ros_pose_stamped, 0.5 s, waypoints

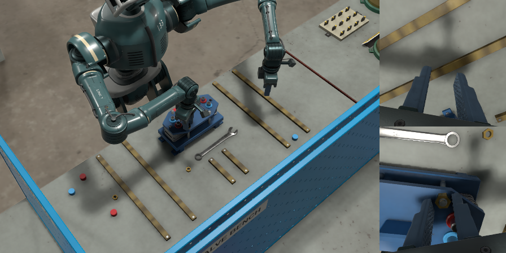R 359 -8 956, 0 0 -100, 34 -94 0, 25. L 432 346 962, 0 0 -100, 76 -65 0, 31. Base. Camera 1197 -698 2364, -47 39 -80, 64 77 0
right_pose: {position: {x: 0.3589, y: -0.0077, z: 0.9557}, orientation: {x: -0.985, y: -0.175, z: -0.001, w: 0.000}}
right_gripper: {position: 0.0248}
left_pose: {position: {x: 0.4324, y: 0.3461, z: 0.9623}, orientation: {x: -0.909, y: -0.416, z: 0.001, w: 0.001}}
left_gripper: {position: 0.0309}
base: {forward: 0.0000, left: 0.0000, turn_left: 0.000}

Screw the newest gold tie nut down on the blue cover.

right_pose: {position: {x: 0.3589, y: -0.0078, z: 0.9557}, orientation: {x: -0.750, y: -0.661, z: 0.000, w: 0.000}}
left_pose: {position: {x: 0.4326, y: 0.3461, z: 0.9620}, orientation: {x: -0.909, y: -0.416, z: 0.001, w: 0.001}}
base: {forward: -0.0003, left: 0.0000, turn_left: 0.000}
